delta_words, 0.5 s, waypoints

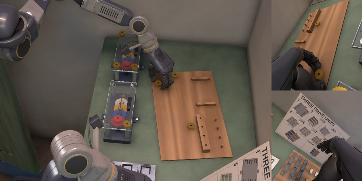R 4 861 396, 0 100 0, 100 0 -9, 96, tips 15 -12 123, 21 106 124, 4 106 125, -13 107 122, -28 104 102. L 97 1143 989, 0 100 0, -75 0 66, 34, tips 15 -22 125, 24 -72 126, 6 -72 125, -10 -41 66, -21 -39 60. Base. Camera 1166, 1 77 64, 100 -1 0

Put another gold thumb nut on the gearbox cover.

R right 0 tipaway 0 L right 0 tipaway 0 close 12t500494500i500507500m500504500r500500499l500500500 B500500500
